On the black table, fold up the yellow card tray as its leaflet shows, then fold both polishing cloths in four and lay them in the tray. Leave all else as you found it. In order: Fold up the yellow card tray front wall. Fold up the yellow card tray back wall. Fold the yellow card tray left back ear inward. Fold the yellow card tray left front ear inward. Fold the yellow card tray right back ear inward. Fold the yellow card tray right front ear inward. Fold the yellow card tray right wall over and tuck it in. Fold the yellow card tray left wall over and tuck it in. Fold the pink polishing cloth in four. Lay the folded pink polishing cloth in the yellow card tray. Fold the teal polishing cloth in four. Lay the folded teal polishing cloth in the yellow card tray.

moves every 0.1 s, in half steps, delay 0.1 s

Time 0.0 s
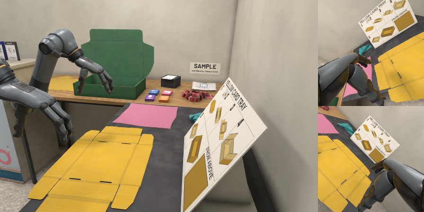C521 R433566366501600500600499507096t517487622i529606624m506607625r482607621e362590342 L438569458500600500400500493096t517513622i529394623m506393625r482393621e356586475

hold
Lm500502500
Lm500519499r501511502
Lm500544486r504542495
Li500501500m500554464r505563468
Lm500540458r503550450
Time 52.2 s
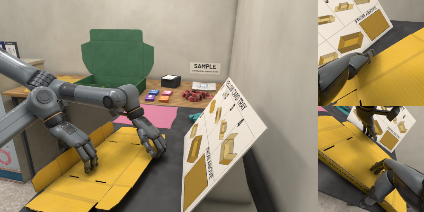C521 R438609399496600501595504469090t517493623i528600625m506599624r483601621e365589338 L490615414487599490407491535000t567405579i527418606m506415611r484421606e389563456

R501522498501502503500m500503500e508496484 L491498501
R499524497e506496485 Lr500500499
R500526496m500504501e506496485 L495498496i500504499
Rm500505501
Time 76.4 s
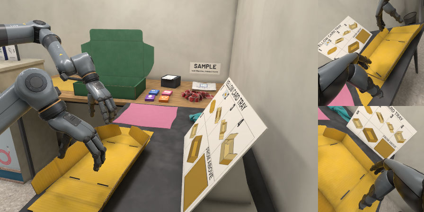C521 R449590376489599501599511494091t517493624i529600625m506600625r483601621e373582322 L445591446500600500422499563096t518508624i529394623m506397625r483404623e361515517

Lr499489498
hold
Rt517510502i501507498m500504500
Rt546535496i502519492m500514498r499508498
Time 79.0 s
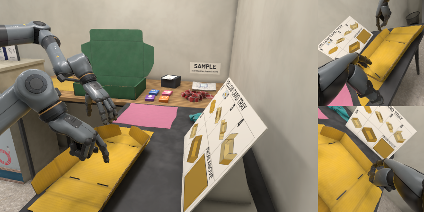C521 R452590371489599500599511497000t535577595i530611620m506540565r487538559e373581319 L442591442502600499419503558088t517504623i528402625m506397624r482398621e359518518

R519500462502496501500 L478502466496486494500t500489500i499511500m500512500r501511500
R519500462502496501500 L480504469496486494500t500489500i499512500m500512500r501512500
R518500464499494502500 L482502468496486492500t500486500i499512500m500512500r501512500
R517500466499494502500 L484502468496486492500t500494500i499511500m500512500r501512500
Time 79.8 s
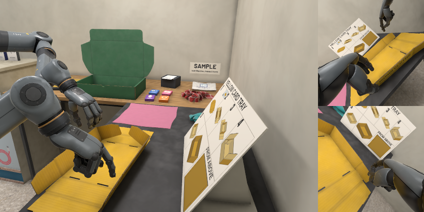C521 R459590357486599499599514504000t535577595i530611620m506540565r487538559e373578312 L435592428513599495409514539040t517482624i526426625m506425625r485425621e361531517

R511500476500496500500 L496512471496490492500t500496499i500504499m500503499
R510504480499496502500 L498518471498492495500t500498500i500501500m500501500e519530484
R511512483500496500500 L498528476500492496500t500496500i500502500m500501500
R510524485 L499532480500494496500t499500500i500498500m500499500
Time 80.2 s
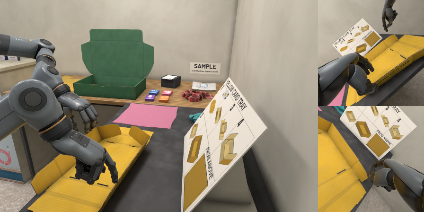C521 R462590352486599498599514507000t535577595i530611620m506540565r487538559e373577311 L434595422518598494407519531035t517480623i526428625m506427624r485427621e364538513

R505532487500498500500 L500534487499496497500
R503532493 L503532493t500501500
R501528496 L503530497
R500526500 L504530500
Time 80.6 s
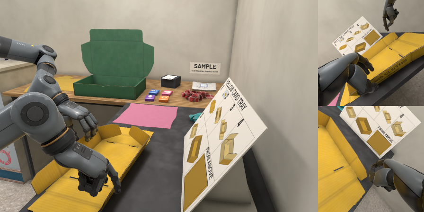C521 R463597350486599498599514508000t535577595i530611620m506540565r487538559e371578310 L435602420520598494406521529036t517480623i526427624m506427624r485427621e365544511

R499524502 L506528500
R498522499 L507522498
L504514500
R500504500
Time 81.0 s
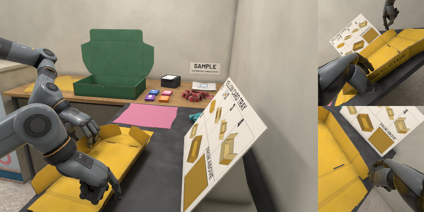C521 R463601350486599499599514508000t535577595i530611620m506540565r487538559e369579310 L436608420520598494406521529037t517480623i526427624m506427624r485427621e365547510

hold
hold
Lt500497500i500502500m500502500r500503500
Lt500495500i500504500m500504500r500505500
Lr500505500
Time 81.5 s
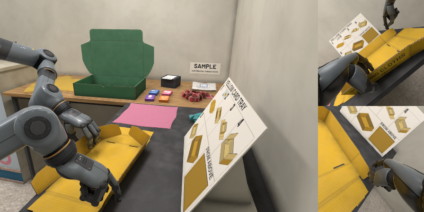C521 R463602350486599499599514508000t535577595i530611620m506540565r487538559e369579310 L436608420520598494406521529032t517477623i526429624m506429624r485430621e365547510

Lt500496500i500504500m500504500r500506500
Lt500496500i500504500m500504500r500506500
Lt500496500i500504500m500504500r501506500
Lt500496500i500504500m500504500r501506500
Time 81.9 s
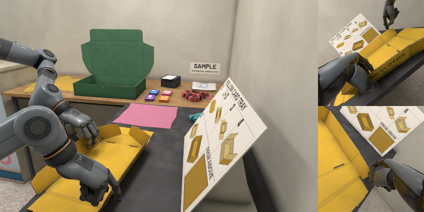C521 R463602350486599499599514508000t535577595i530611620m506540565r487538559e369579310 L436608420520598494406521529022t517472624i525434624m506434624r486437621e365547510

Lt500496500i500504500m500504500r501506500
Lt500496500i500504500m500504500r501506500
Lt500496500i500504500m500504500r501506500
Lt500496500i500504500m500504500r501506500
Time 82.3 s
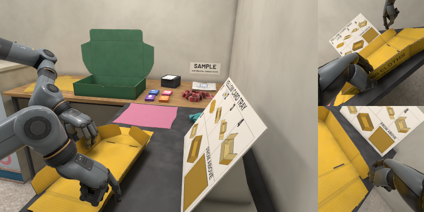C521 R463602350486599499599514508000t535577595i530611620m506540565r487538559e369579310 L436608420520598494406521529013t517467624i525438624m506439624r487444621e365547510

Lt500496500i500504500m500504500
Lt500496500i500504500m500504500
Lt500501500i500504500m500504500
Lt500501500i500505500m500504500r500501499
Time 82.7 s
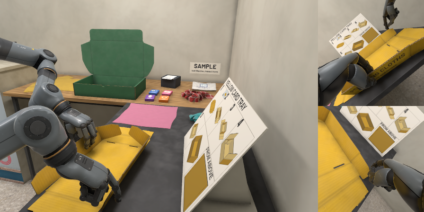C521 R463602350486599499599514508000t535577595i530611620m506540565r487538559e369579310 L436608420520598494406521529005t517465624i524443625m506444624r487448622e365547510

Li500505500m500504500
Lt500498500i500501500m500499500r500501499
Lt501488496i500504498m500501499r500502499
Lt502478492i499508496m500504498r500503499
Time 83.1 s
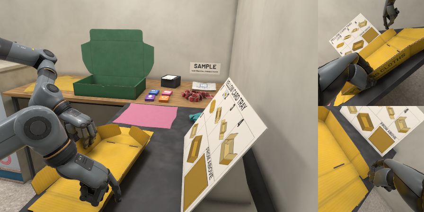C521 R463602350486599499599514508000t535577595i530611620m506540565r487538559e369579310 L436608420520598494406521529001t517464624i524447624m506446624r487448621e365547510

Lt503473489i499512494m500506497r500504498
Lt503476489
Lt503476489i499514493m500506497
Lt503476490i499514494
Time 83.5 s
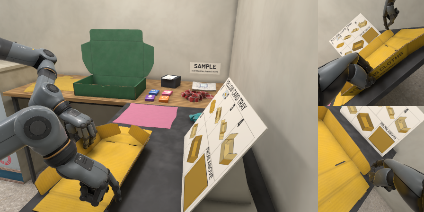C521 R463602350486599499599514508000t535577595i530611620m506540565r487538559e369579310 L436608420520598494407521529000t517461623i524447624m506447623r487449621e365547510

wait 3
L500502500
L500506500
L500506500500500504500
L503508499501500509500
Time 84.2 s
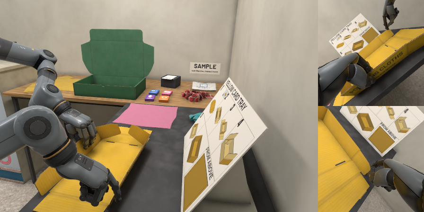C521 R463601350486599499599514508000t535577595i530611620m506540565r487538559e369579310 L436608420519598494406520529000t517461623i524447624m506447623r487449621e365547510

L507508498502500511500
L509506499503498514500
L510506497505498515500
L510506497505500515500
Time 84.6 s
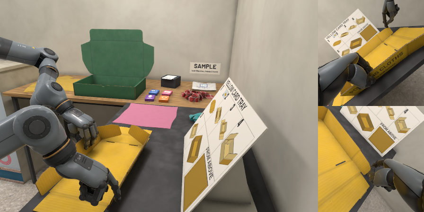C521 R463601350486599498599514508000t535577595i530611620m506540565r487538559e369579310 L437608419511599497405511529000t517461623i524447624m506447623r487449620e369545508

hold
hold
hold
R507502511500498500500
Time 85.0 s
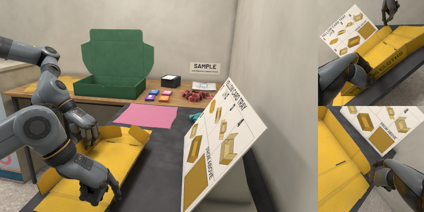C521 R463601350486599498599514508000t535577595i530611620m506540565r487538559e369579310 L438608419507600498405507529000t517461623i524447624m506447623r487449620e370544507

R507502520500494500500
R492502516500492500500
R473502505500492500500
R463504503502492501500
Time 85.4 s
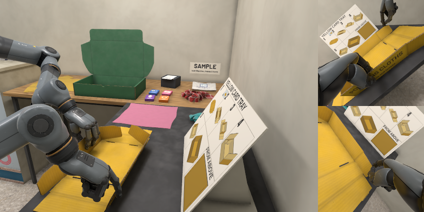C521 R461602353487599498598514513000t535577595i530611620m506540565r487538559e368580310 L438608419507600498405507529000t517461623i524447624m506447623r487449620e370544507

R461504507502490501500i500499501
R460504515499490502500
R462506522499490502500
R468506529500490500500i500498501
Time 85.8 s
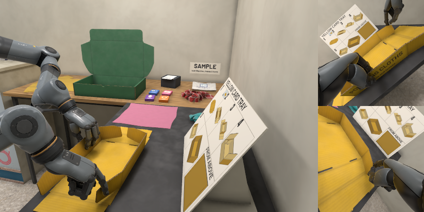C521 R452602355487599497597514520000t535577595i530611621m506540565r487538559e362582308 L438608419507600498405507529000t517461623i524447624m506447623r487449620e370544507

R475504533500490500500
R481502538499490502500i500499500
R486502542499490502500
R495502543502490501500
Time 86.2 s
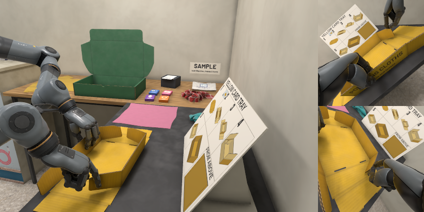C521 R448603363487599496595514527000t535577595i529609621m506540565r487538559e362583310 L438608419507600498405507529000t517461623i524447624m506447623r487449620e370544507

R501502543502490501500
R510500542500490500500
R516500538500490500500i500501500
R520500533500490500500
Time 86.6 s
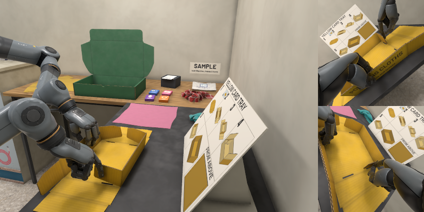C521 R449603372487599495593514534000t535577595i529609621m506540565r487538559e366583314 L438608419507600498405507529000t517461623i524447624m506447623r487449620e370544507

R521502529500492500500
R524500526500494500500
R525500520500494500500i500501499 Lt504476489i499514493
R522500515500494500500
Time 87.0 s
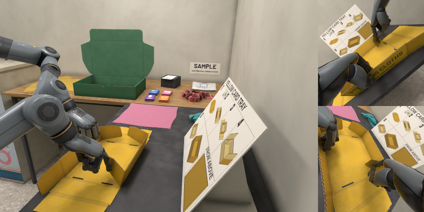C521 R454603377487599494591514539000t535577595i529609621m506540565r487538559e372581317 L438608419507600498405507529000t517461623i524447624m506447623r487449620e370544507

R517500511500496500500
hold
R504502501
R503502499
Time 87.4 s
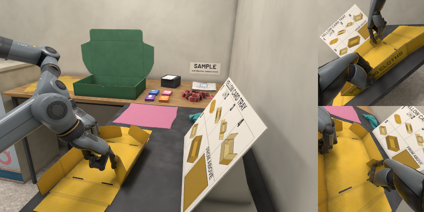C521 R456603379487599494590514540000t535577595i530610620m506540565r487538559e374580319 L438608419507600498405507529000t517461623i524447624m506447623r487449620e370544507

hold
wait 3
R503502499
Ri500501500
hold
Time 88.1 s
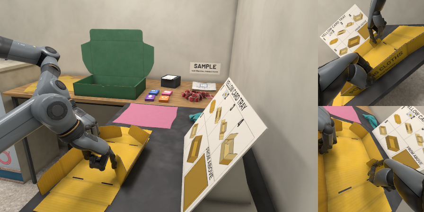C521 R456603379487599494590514540000t535577595i530610620m506540565r487538559e374580319 L438608419507600498405507529000t517461623i524447624m506447623r487449620e370544507

hold
R491502490500496500500
R482502480
R478500468502494501500
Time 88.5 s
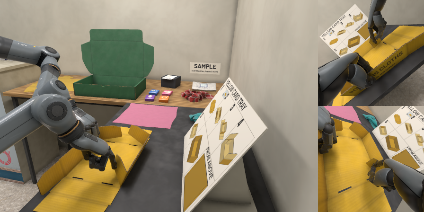C521 R455603377488599494590514542000t535577595i530611620m506540565r487538559e372581317 L438608419507600498405507529000t517461623i524447624m506447623r487449620e370544507

R477500459502492501500
R482500451500490500500i500499500
R488502446499490502500
R496502443499490502500
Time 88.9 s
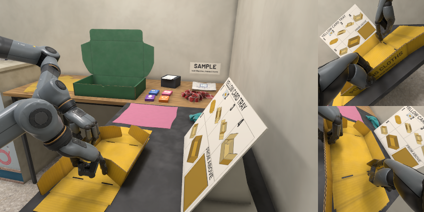C521 R450603368488599493587513547000t535577595i530610621m506540565r487538559e366581309 L438608419507600498405507529000t517461623i524447624m506447623r487449620e370544507

R504500444500492500500
R513500449500492500500
R512502456499490502500
R490498458499490502500
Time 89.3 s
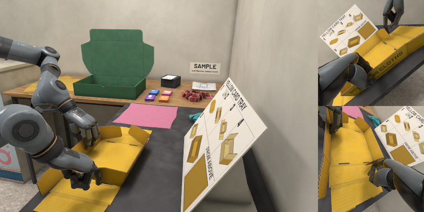C521 R451603357489599492584514553000t535577595i529610620m506540565r487538559e364578304 L438608419507600498405507529000t517461623i524447624m506447623r487449620e370544507

R464492459500492500500
R448492461500492500500
R444494466502490501500
R443496474502490501500
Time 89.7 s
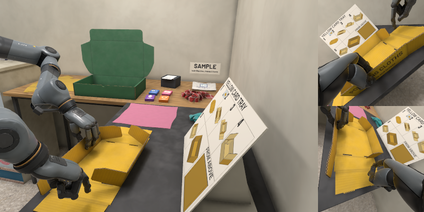C521 R443602349489599491580514559000t535577595i529610620m506540565r487538559e353578297 L438608419507600498405507529000t517461623i524447624m506447623r487449620e370544507

R442496483499492502500
R438498488499492502500
R438498489499490502500
R437498491499490502500
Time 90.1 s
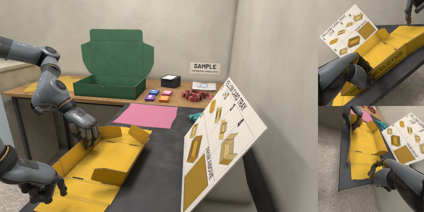C521 R430601345490599491576513564000t535577595i529610620m506540565r487538559e341577292 L438608419507600498405507529000t517461623i524447624m506447623r487449620e370544507

R436500493499490502500 Lt505477490
R434502501501490503500
R434504510500490500500e441498499
R450506520500490500500e454534543
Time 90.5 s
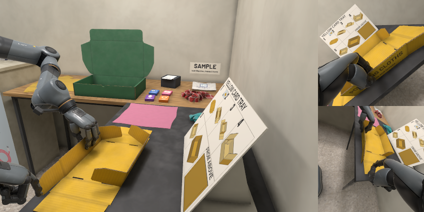C521 R416601345490599490570514570000t535577595i529610620m506540565r487538559e329575290 L438608419507600498405507529000t517461623i524447624m506447623r487449620e370544507

R471506525500490500500e469578606
R483504534499492502500e484590644
R492504550499492504500e505558607
R499504559499490502500e520524548
